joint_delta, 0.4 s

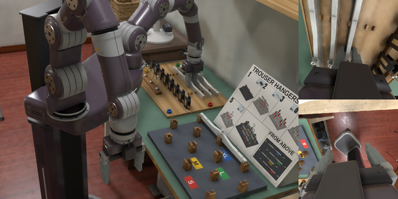R joints 20 6 24 127 0 24 11, 310 -277 212, 0 0 -100, -52 -85 0, 94. L joints 74 52 27 75 1 26 -114, 181 610 28, 0 0 -100, -63 -78 0, 23. Torso joints 765. Base. Camera 693 -936 931, -36 76 -53, 89 46 6

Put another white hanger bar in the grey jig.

R499500500500499500501500 L499504500497500498501500 B500500500
